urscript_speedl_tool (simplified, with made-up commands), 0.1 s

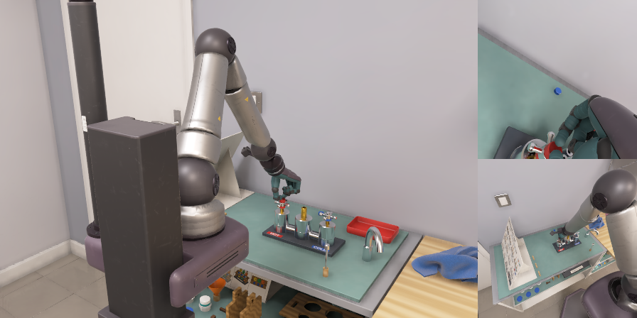R 140 590 1340, 0 100 0, 71 0 70, 0, tips 18 36 106, 19 56 108, 6 43 74, -10 40 66, -21 39 60. Base. Camera 724, 0 32 95, 100 1 0

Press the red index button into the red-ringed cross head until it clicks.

speedl(in_tool([0.001, -0.013, 0.032, 0.00, 0.00, 0.00]), a=5)
rq_move(254)
set_thumb([0.000, 0.042, -0.022])
set_index([0.001, -0.034, -0.025])
set_middle([0.001, -0.001, -0.014])
set_ring([0.001, 0.000, -0.021])
set_little([-0.003, -0.001, -0.024])
set_base([0.000, 0.000, 0.00])
